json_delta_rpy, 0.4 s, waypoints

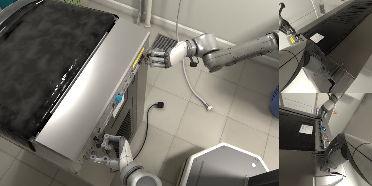R 612 -217 -7, 96 11 -25, 0 91 41, 5, tips 17 36 123, 19 66 124, 7 47 79, -11 43 71. L 633 164 -6, 96 14 -24, -3 91 41, 5, tips 17 -35 122, 19 -66 124, 7 -47 80, -11 -43 71. Base. Camera 453 276 718, 16 -42 -89, -93 -38 2

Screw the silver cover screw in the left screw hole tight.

{"right": {"position": {"x": -0.1, "y": -0.7, "z": 0.2}, "rotation": {"roll": -29.4, "pitch": 1.9, "yaw": -0.2}, "thumb": {"thumb_x": -0.2, "thumb_y": -0.1, "thumb_z": 0.0}, "index": {"index_x": 0.4, "index_y": -0.6, "index_z": 0.0}, "middle": {"middle_x": -0.5, "middle_y": 0.0, "middle_z": 0.5}, "ring": {"ring_x": 0.0, "ring_y": 0.0, "ring_z": 0.1}}, "left": {"position": {"x": 0.2, "y": 1.2, "z": -0.9}, "rotation": {"roll": -28.9, "pitch": 1.3, "yaw": -1.4}, "thumb": {"thumb_x": 0.3, "thumb_y": 0.2, "thumb_z": 0.4}, "index": {"index_x": -0.3, "index_y": 0.6, "index_z": 0.0}, "middle": {"middle_x": 0.0, "middle_y": 0.4, "middle_z": -0.1}, "ring": {"ring_x": 0.0, "ring_y": -0.2, "ring_z": -0.2}}}
